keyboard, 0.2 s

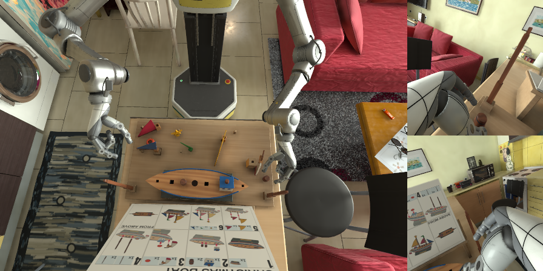R -260 644 185, 58 64 -50, -66 1 -75, 29, tips 14 20 134, 17 82 135, 7 47 80, -11 43 71. L 272 841 128, -57 59 -57, -70 0 71, 27, tips 14 -20 134, 16 -80 136, 6 -47 80, -11 -43 71. Base. Camera 1767, 0 94 33, 100 0 0

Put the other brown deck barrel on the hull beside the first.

L> a6 f10 s5 x6 thumb 0 -3 0 index 0 3 0
